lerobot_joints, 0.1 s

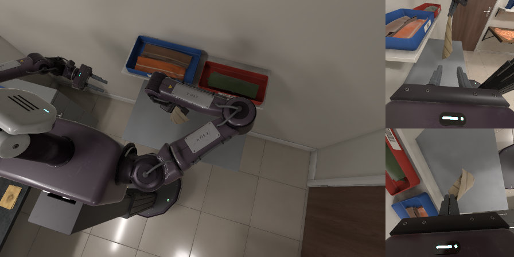R joints 102 46 -106 130 -83 -20 -77, 421 -179 1146, 35 -11 -93, -88 30 -37, 2. L joints 92 79 -124 105 -25 49 38, 406 207 1117, 0 -90 -43, -100 0 0, 36. Torso joints 928. Base. Camera 62 -351 2041, 27 8 -96, 28 -96 0
{"right_j1.pos": 102.2, "right_j2.pos": 45.6, "right_j3.pos": -106.1, "right_j4.pos": 130.4, "right_j5.pos": -83.4, "right_j6.pos": -19.5, "right_j7.pos": -76.9, "right_grip.pos": 2, "left_j1.pos": 92.4, "left_j2.pos": 79.1, "left_j3.pos": -124.2, "left_j4.pos": 105.2, "left_j5.pos": -24.6, "left_j6.pos": 49.5, "left_j7.pos": 38.3, "left_grip.pos": 33, "t1.pos": 927.7, "forward.pos": 0.0, "left.pos": 0.0, "turn_left.pos": 0.0}

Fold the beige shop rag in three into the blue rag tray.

{"right_j1.pos": 108.0, "right_j2.pos": 37.8, "right_j3.pos": -110.2, "right_j4.pos": 125.1, "right_j5.pos": -83.8, "right_j6.pos": -8.8, "right_j7.pos": -71.3, "right_grip.pos": 3, "left_j1.pos": 89.5, "left_j2.pos": 78.7, "left_j3.pos": -124.5, "left_j4.pos": 105.1, "left_j5.pos": -19.9, "left_j6.pos": 49.1, "left_j7.pos": 39.2, "left_grip.pos": 33, "t1.pos": 928.4, "forward.pos": 0.0, "left.pos": 0.0, "turn_left.pos": 0.0}
